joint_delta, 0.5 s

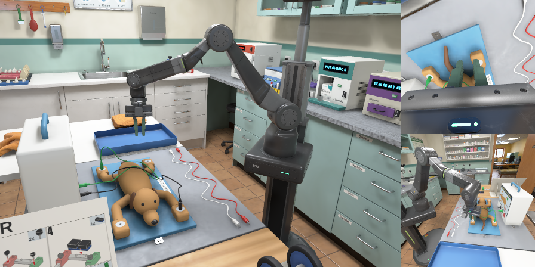R joints 56 51 58 12 72 83, 394 -527 141, 16 12 -98, -60 80 0, 18. Torso joints 495. Base. Camera 1307 224 583, -83 -42 -35, -46 89 2

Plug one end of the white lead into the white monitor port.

R459442673279371552500 B500500500
